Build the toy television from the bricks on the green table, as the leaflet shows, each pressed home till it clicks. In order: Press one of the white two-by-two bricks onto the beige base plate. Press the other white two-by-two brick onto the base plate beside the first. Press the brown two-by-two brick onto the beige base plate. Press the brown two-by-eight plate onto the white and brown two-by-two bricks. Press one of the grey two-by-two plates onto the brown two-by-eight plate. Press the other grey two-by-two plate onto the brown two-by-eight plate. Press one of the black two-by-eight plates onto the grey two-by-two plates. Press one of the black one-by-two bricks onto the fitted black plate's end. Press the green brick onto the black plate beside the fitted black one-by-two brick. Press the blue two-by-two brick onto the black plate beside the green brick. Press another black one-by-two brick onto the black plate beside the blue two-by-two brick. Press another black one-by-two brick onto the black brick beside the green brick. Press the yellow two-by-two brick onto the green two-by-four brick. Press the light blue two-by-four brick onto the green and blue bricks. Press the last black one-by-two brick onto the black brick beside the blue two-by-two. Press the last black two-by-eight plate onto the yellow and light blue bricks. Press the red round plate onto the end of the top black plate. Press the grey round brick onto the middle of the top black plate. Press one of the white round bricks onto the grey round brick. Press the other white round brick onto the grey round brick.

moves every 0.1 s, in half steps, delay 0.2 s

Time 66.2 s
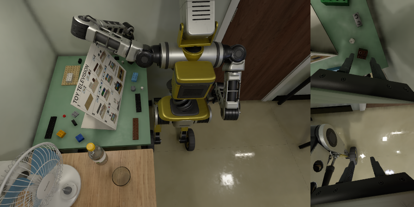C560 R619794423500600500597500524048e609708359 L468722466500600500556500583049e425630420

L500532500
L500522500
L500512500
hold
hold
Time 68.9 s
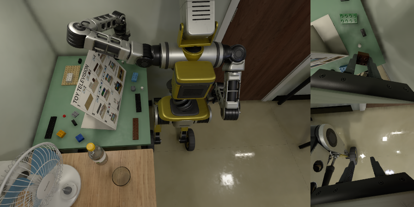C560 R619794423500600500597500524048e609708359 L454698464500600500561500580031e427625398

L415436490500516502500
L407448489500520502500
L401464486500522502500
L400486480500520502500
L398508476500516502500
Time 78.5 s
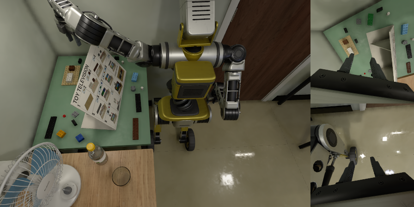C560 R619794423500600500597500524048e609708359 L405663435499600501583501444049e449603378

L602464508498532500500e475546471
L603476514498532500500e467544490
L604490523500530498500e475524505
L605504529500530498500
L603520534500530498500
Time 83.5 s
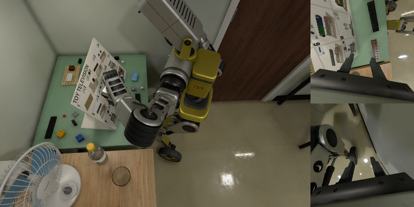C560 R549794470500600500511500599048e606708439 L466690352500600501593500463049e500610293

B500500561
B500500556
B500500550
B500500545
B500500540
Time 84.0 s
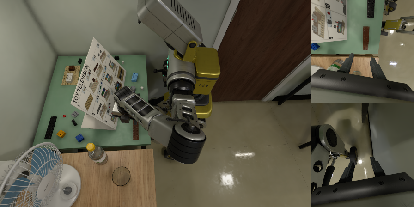C560 R531794468500600500487500599048e594708452 L479690333500600501599500486049e527610284

B500500534
L498500502 B500500527
B500500521
R502500500 B500500515
B500500508
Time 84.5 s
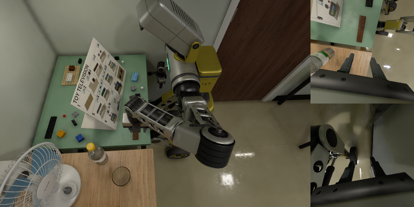C560 R521794464500600500473500596048e586708457 L489690323500600501600500501049e543610282

hold
hold
L496492511
L492484523
L485488538
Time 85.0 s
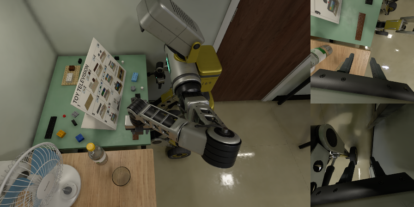C560 R519794464500600500470500595048e584708458 L491690322500600501600500503049e545609282

L481500549500498500500e447476525
L477524557e424494517
L477548557500498500500e405514509
L481570547e400532504
L485582538502498500500e405546499
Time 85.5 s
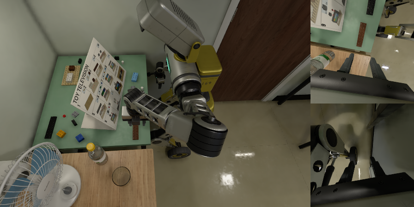C560 R519794464500600500470500595048e584708458 L487690333500600500600500504049e534605287

L491580525e421554496
L495572515e438554495
L497560508500498502500e453542500
L497548504
L500534500
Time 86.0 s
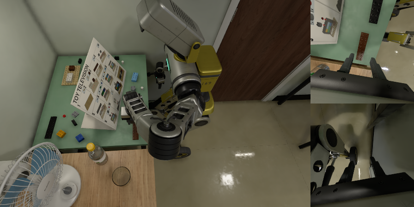C560 R519794464500600500470500595048e584708458 L483710342500600500600500505049e510617287

L500522500
hold
L500502500
hold
hold
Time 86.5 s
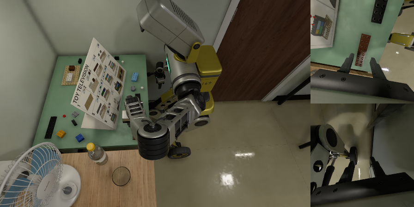C560 R519794464500600500470500595048e584708458 L483719342500600500600500506049e504621288

L500514500
L498532502
L498542502500500498500
L500544502e473536501
L500536500500502500500e483540491
L498526500e489530492
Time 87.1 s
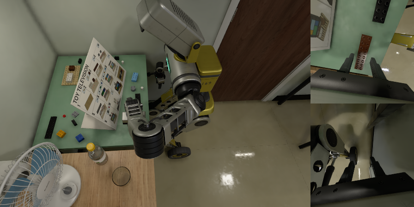C560 R519794464500600500470500595048e584708458 L483725342500600500600500506049e500623290

L500512500
hold
hold
L500500500500500500460
L500500500500500500460
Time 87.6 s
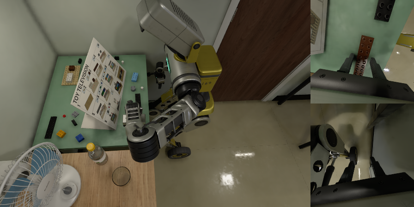C560 R519794464500600500470500595048e584708458 L483730342500600500600500506049e497630289

L500500500500500500469
hold
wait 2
L500484500
L500466500
L500450498
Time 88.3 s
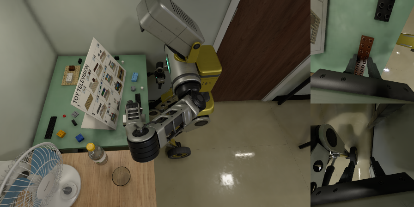C560 R519794464500600500470500595048e584708458 L483730342500600500600500506031e497630289

L501438496
L504422489
L508412479e574478465
L512410468
L516410458
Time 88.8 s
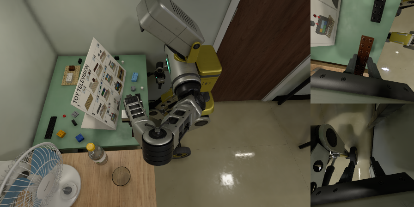C560 R519794464500600500470500595048e584708458 L483713341500600500600500506031e507622285

L517412450
L518414446
L518414446
L518414448
L517416450e544532482
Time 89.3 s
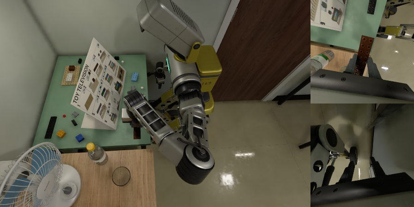C560 R519794464500600500470500595048e584708458 L488686327500600501600500505031e536626273

L515420454
L511430461
L510440469
L508454477
L505468485
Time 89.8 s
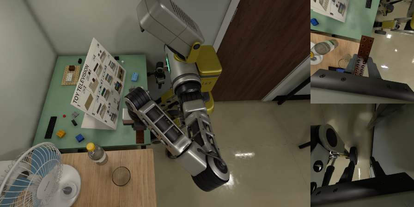C560 R519794464500600500470500595048e584708458 L492667317500600501600500505031e544631270

L501484492
hold
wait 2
L500500500 B500500497
B500500491
B500500484
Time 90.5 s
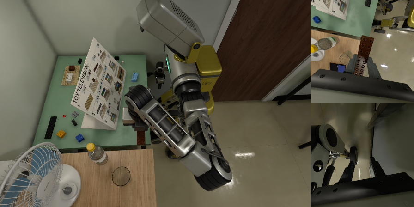C560 R519794464500600500470500595048e584708458 L493661314500600500600500505031e545630270

B500500478
L498500500 B500500471
B500500465
B500500459
L500500502 B500500453
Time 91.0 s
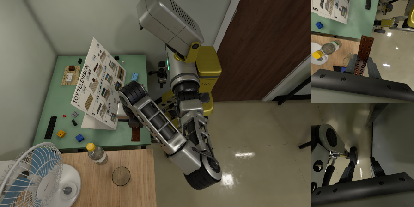C560 R524794465500600500477500597048e588708456 L488661318500600500600500499031e537630271

R502500500 B500500447
B500500442
B500500438
B500500434
B500500430
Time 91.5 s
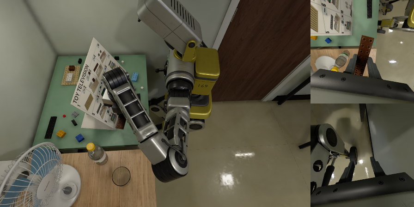C560 R537794469500600500495500600048e599708448 L474661331500600500598500480031e513630276

B500500426
B500500423
B500500421
B500500419
L498500501 B500500418
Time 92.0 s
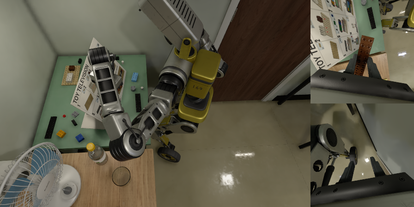C560 R557794470500600500522500597048e611708433 L459661354500600500589499454031e482630290

B500500417
B500500416
B500500416
B500500417
B500500418
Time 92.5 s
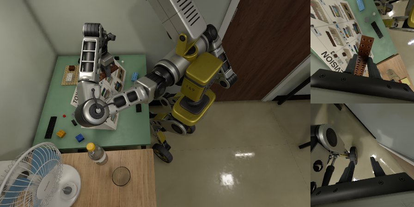C560 R580794464500600500552500586048e619708412 L450661385500600500570499429031e452629317

B500500419
B500500422
B500500425
B500500428
B500500431
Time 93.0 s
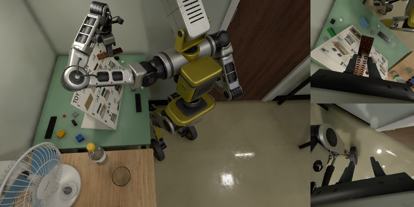C560 R599794451500600500575500566048e620708390 L451661416500600500545499411031e432629351

L501500498 B500500435
B500500440
B500500445
B500500450
B500500456
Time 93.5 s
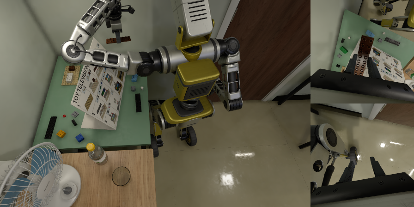C560 R611794437500600500590500544048e616708372 L460661440500600500521500402031e424630382

B500500462
B500500467
B500500473
R500500502 B500500480
B500500487
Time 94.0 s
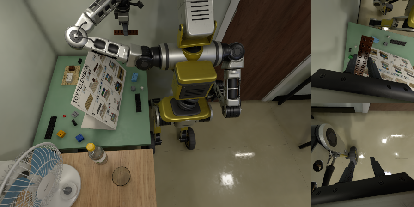C560 R617794426500600500596500529048e611708362 L468661455500600500505500400031e424630403

L498500498 B500500494
hold
hold
hold
hold
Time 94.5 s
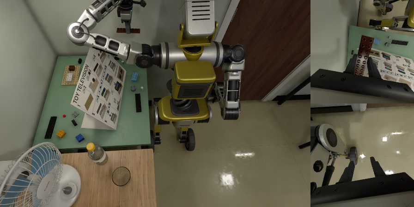C560 R618794424500600500597500525048e610708359 L470661458500600500500500400031e424630408

Le503492494
Le508478483
Le513468476
Le518462472
Le522458471
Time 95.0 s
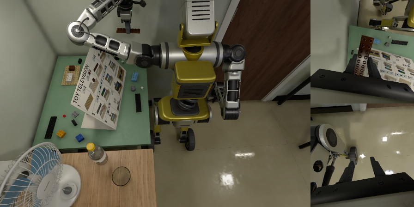C560 R618794424500600500597500525048e610708359 L470661458500600500500500400031e425628406

Le526454469
Le532452468
Le539448467
Le545446467
Le550446470
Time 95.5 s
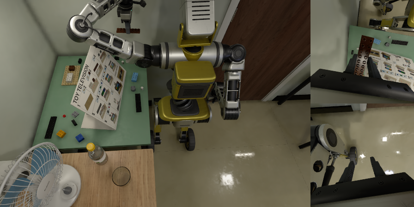C560 R618794424500600500597500525048e610708359 L470661458500600500500500400031e431616398

Le556446473
Le555452477
hold
hold
hold
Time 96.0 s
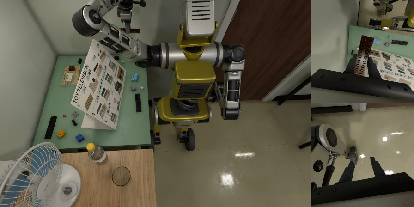C560 R618794424500600500597500525048e610708359 L470661458500600500500500400031e445602390

L488490496500494500500
L475478493500488500500e479522491
L459470489500482500500e461538489
L443466487500478500500e470536484
L428468483498472500500
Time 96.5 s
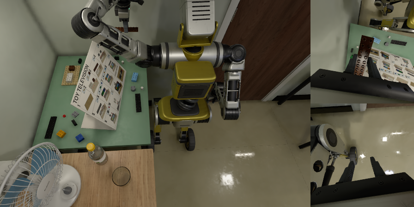C560 R618794424500600500597500525048e610708359 L467658457500600500506500400031e444603389

L414472479498468502500
L404480475500466502500
L400490475500464502500
L398502475500464502500e501512476
L398510475498464502500e509500479
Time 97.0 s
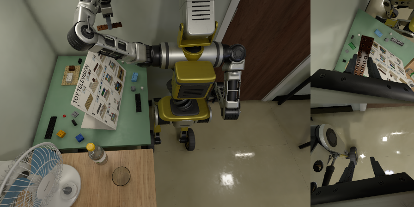C560 R618794424500600500597500525048e610708359 L445651451501600500534500406031e439611382

L400520475500464502500e508500485
L400530477500464502500e499508490
L402538477500464502500e492512497
L408546478500464502500
L412554478500464502500
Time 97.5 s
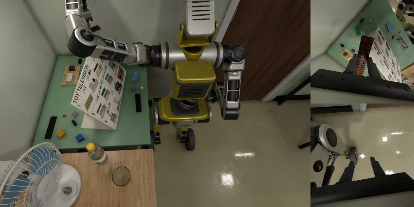C560 R618794424500600500597500525048e610708359 L417656444501600500564499423031e439614377

L416562479500464502500
L420568481500462502500
L426572482500464502500
L432578483500464502500
L438582484500464502500
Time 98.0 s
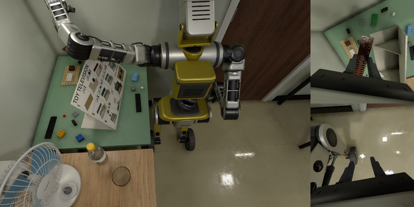C560 R618794424500600500597500525048e610708359 L395672438501600500586499450031e435619378

L443586487500464502500
L449590487500464502500
L457594490500464502500
L465596491500466500500
L474590495500468500500
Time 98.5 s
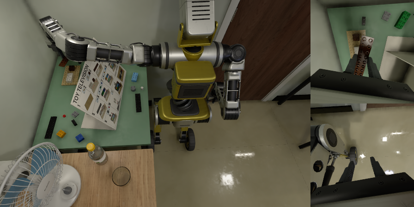C560 R618794424500600500597500525048e610708359 L378699434500600500599500485031e428629384

L482578496500472502500
L490562497500480502500
L498548500502490500500
L500534500502496500500
L500524500
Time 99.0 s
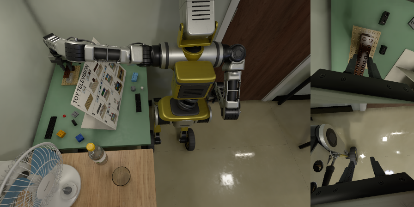C560 R618794424500600500597500525048e610708359 L374717433500600500600500507031e424635388

L500512500
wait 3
L500500500
hold
hold
L500502502
L499502504
L499504504
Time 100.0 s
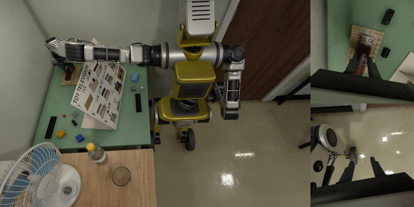C560 R618794424500600500597500525048e610708359 L374722433500600500600500508031e423637389

L500504502
L500506500
L500508500
L500514500
L500522500
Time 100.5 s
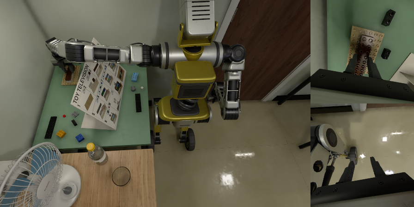C560 R618794424500600500597500525048e610708359 L373723433500600500600500508031e423638390

L500528500498500498500
L500534500
hold
hold
L500524500
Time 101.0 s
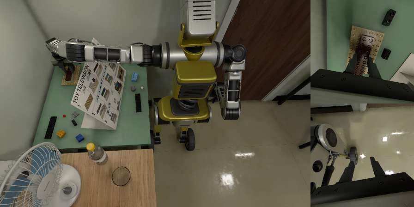C560 R619794424500600500597501525048e610708359 L373723433500600500600499508031e423639391

L500514500
L500512500500500500500
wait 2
L500504500
L500498500
L502496500
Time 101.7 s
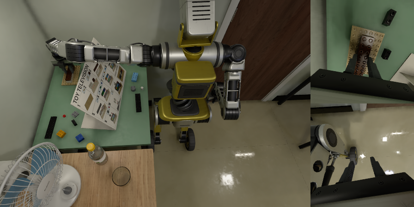C560 R618794424500600500597500525048e610708359 L373723433500600500600500508031e423639390

L502496502
hold
L500502500
L500506500
L502508500
